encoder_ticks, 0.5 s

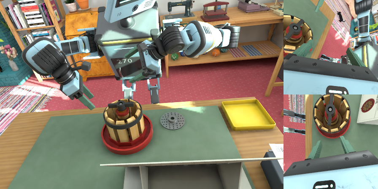R joints 136 22 -90 62 -60 94 -66, 596 -105 229, -12 34 -93, 94 34 0, 60. L joints 133 43 -84 102 -37 60 -10, 462 43 285, -16 -82 -54, -84 -17 51, 110. Torso joints 378. Base. Camera 1116 170 644, -79 -11 -60, -6 99 -12
3594,2297,1023,2749,1370,3123,1300,60,3559,2543,1092,3206,1622,2731,1933,110,378,0,0,2048

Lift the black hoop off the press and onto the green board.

3596,2297,1024,2748,1370,3125,1300,60,3592,2530,1078,3199,1422,2868,1946,110,376,0,0,2048
